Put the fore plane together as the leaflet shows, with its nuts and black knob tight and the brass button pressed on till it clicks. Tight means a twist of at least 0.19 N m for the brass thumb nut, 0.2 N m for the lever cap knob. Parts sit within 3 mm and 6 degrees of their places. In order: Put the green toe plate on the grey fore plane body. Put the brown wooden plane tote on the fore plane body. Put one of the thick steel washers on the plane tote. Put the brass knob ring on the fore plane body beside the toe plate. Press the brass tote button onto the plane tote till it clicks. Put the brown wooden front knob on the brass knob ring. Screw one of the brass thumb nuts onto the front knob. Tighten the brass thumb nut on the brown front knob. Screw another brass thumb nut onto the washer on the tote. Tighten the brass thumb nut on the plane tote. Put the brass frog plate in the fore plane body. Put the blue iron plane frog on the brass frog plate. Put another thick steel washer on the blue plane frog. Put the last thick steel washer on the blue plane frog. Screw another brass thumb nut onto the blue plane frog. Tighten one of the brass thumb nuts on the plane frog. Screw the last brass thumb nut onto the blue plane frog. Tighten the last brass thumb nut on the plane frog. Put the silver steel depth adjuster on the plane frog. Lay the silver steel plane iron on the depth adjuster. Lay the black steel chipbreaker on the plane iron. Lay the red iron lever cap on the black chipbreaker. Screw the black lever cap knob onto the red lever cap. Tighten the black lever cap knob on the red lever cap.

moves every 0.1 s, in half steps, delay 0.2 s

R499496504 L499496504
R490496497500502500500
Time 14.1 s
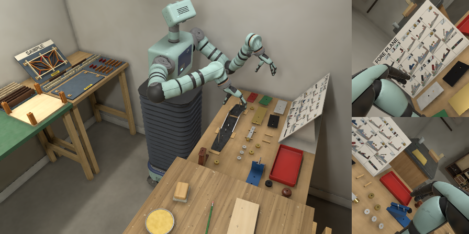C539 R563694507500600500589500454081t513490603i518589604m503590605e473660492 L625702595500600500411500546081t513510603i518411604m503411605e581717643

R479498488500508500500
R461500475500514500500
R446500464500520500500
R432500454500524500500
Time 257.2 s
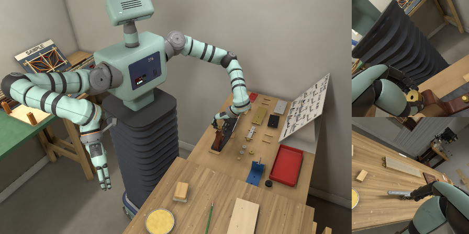C539 R438663383500600500528500404081t513490603i518589604m503590605e363612437 L549734513500600501599500485018t513477604i520447605m504445606e564667573

L498498499498400499500t501501500i500498500m500498500
L499498502498396499500t500501500i500498500m500498500e492488585
L499498502498394499500t500504500i500495500m500495500
L499498504498394499500t499505500i500494500
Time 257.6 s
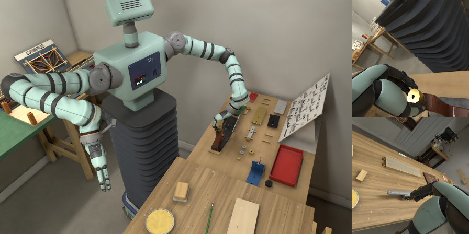C539 R438664383501600500528500404081t513490603i518589604m503590605e363612437 L549734513501600501587499549023t514479605i521444605m504443606e563666589

L499498504498396499500
L496498501498400501500t499501500i499498500m501499500e480508548
L494498500498402501500m501500499e464550548
L496496501499398498500
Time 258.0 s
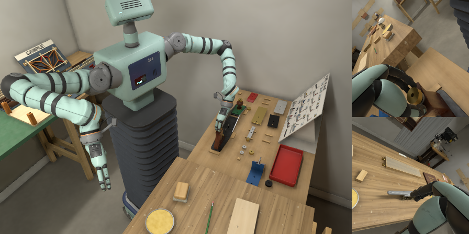C539 R438663383501600500528500404081t513490603i518589604m503590605e363612437 L549734513500600502526498596032t513484605i520439605m505439606e560663602

L500496500499394496500
L502496501497392495500
L502496501499392498500
L502498501501392498500
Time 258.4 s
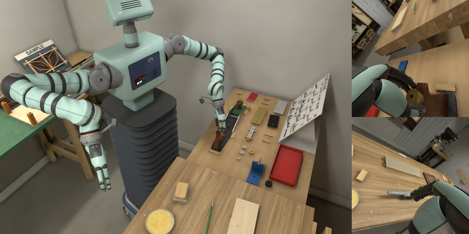C539 R438663383501600500528500404081t513490603i518589604m503590605e363612437 L548734513499600501450499587031t513483605i520439605m505439605e549682606

L502498501501392496500
L500496500502392494500t500497500i500502500m500502500
L500496500503394497500t500495500i500505500m500504500
L498498501503398497500t500495500m500504500
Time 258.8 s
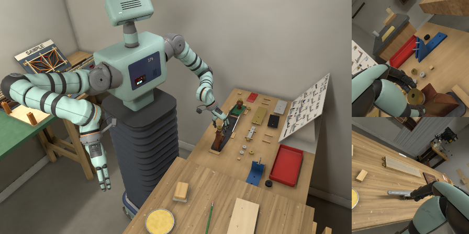C539 R438664383500600500528500404081t513490603i518589604m503590605e363612437 L549733513499600498403499523030t513482605i520439605m505439605e529706592

L495500503505432497500t500495500i500505500m500504500
L497498503505478497500t500501500i500505500m500504500
L501498502503534497500t500498500i500501500m500501500
L501498502501582498500t500493498i499504499m500504499e624452598
